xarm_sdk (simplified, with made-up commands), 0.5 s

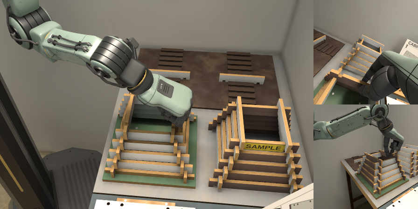R 385 -340 170, 10 14 -98, 84 -55 1, 0, tips 19 42 149, 22 68 150, 8 54 76, -13 52 68. Base. Camera 160 -864 818, 22 65 -73, 94 -34 -2
arm.set_servo_cartesian([385.4, -340.5, 170.2, 179.5, -10.3, 56.9])
arm.set_gripper_position(0)
arm.move_thumb(19.2, 41.7, 148.9)
arm.move_index(21.9, 67.8, 149.9)
arm.move_middle(8.4, 53.8, 75.8)
arm.move_ring(-13.4, 52.1, 67.7)
base.move(0.0, 0.0, 0.0)

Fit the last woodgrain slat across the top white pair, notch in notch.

arm.set_servo_cartesian([405.6, -329.1, 204.7, 179.6, -8.5, 61.3])
arm.move_thumb(19.2, 41.8, 148.0)
arm.move_index(21.9, 68.8, 149.9)
arm.move_middle(8.4, 54.0, 76.3)
arm.move_ring(-13.3, 52.2, 67.7)
base.move(0.0, 0.1, 0.0)
